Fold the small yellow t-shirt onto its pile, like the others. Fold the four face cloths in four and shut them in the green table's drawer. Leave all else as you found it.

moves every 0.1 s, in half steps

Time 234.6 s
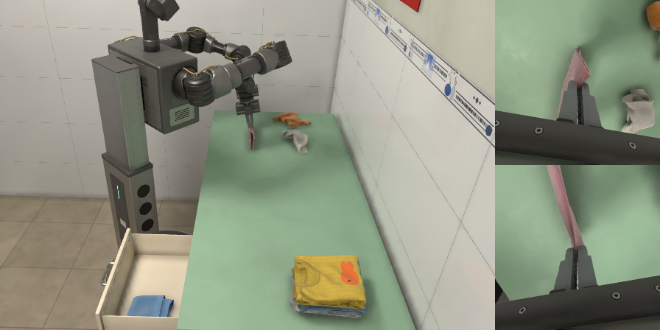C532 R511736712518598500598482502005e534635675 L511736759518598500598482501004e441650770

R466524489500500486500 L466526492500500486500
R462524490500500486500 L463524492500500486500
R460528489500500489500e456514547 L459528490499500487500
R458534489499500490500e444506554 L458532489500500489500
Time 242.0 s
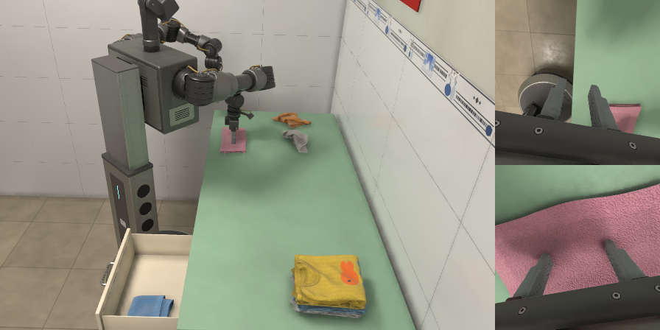C532 R491763731500600500501500400074e521665688 L462737788500600500598500482032e406644795

R501504499500500500494
hold
R500504497500500500494
R500504497500500500497 L500500500
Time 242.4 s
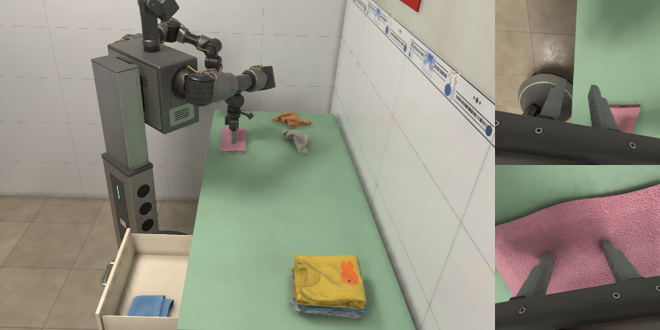C532 R491763731500600500501500400069e522665688 L462738788500600500598500482032e406644795

hold
hold
hold
hold
R500506500499500499493
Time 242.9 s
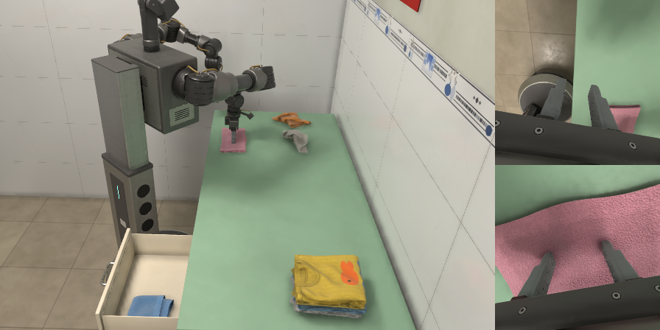C532 R491763731500600500501500400066e522665688 L462738788500600500598500482032e406644795

hold
hold
hold
R501504499499500501492
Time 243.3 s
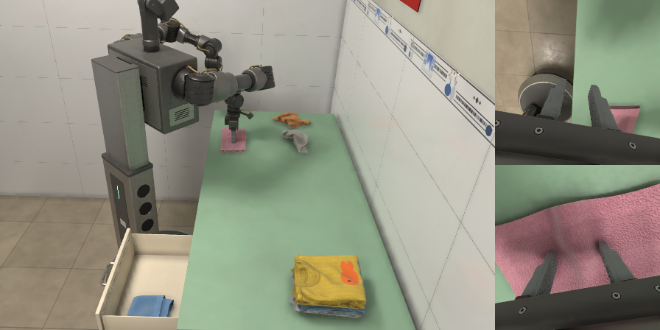C532 R491763731501600500501500400059e521665688 L462737788500600500598500482032e406644795

hold
R501504499500500500497
hold
R500506497500500500500
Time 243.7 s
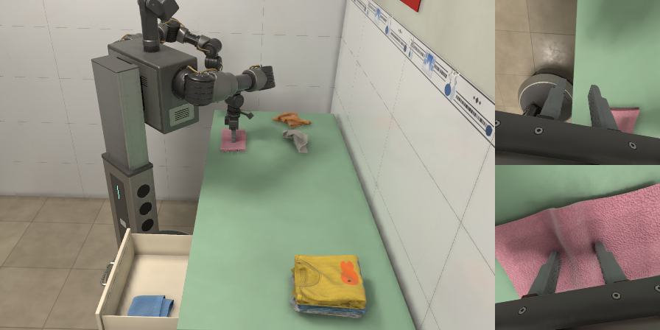C532 R491763731500600500501500400049e521665688 L462738788500600500598500482032e406644795

hold
R501504499500500500494
hold
R501504499500500500497
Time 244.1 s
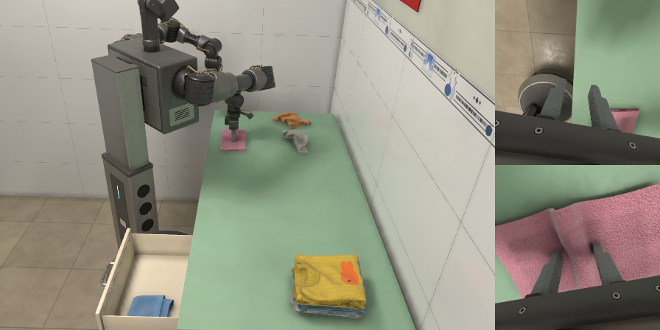C532 R490763731500600500501500400043e521665688 L462737788500600500598500482032e406644795

hold
R501506499499500501493
hold
hold
